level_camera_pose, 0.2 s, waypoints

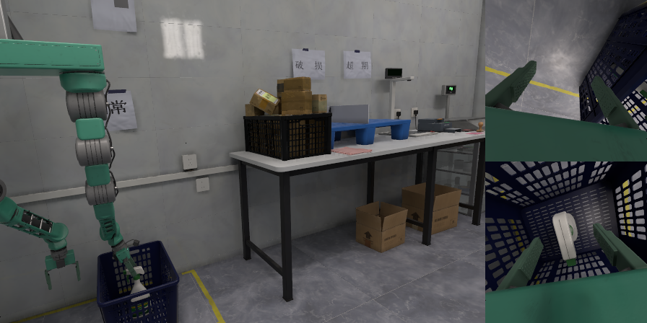R -599 778 1328, 31 94 14, 41 -1 -91, 94. L -873 753 1207, 0 100 0, 85 0 53, 104. Base. Camera 1047, -1 18 98, 100 5 0
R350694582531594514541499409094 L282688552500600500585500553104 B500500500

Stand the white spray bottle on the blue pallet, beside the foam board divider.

R352699582531594514541499409054
